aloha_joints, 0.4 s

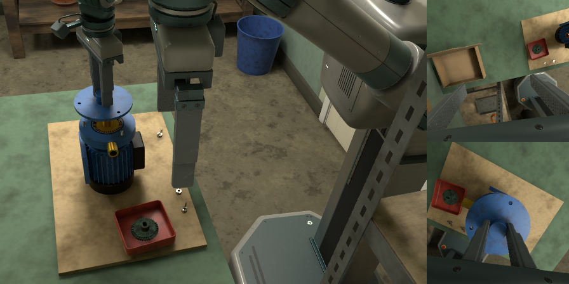R joints 110 7 -108 66 -66 84 31, 706 -7 1100, 0 0 -100, 40 -92 0, 33. L joints 123 -8 83 58 -114 -115 -58, 620 454 1373, 0 0 -100, 0 -100 0, 128. Torso joints 730. Camera 698 886 1761, -21 -72 -66, -97 20 9
[2.141, -0.134, 1.451, 1.017, -1.983, -2.012, -1.012, 1.00, 1.917, 0.127, -1.891, 1.149, -1.151, 1.472, 0.535, 0.26, 0.730]

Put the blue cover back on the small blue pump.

[2.142, -0.135, 1.450, 1.021, -1.984, -2.011, -1.016, 1.00, 1.884, 0.124, -1.911, 1.189, -1.170, 1.419, 0.572, 0.00, 0.730]
